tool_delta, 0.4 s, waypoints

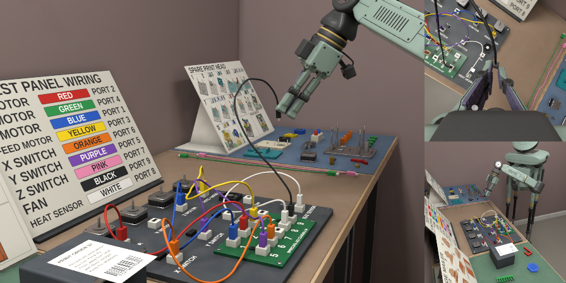R 159 141 980, -51 86 5, -9 -11 99, 10. Base. Camera 1199, 0 22 98, 100 0 0

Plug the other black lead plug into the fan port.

R524452589498511527490
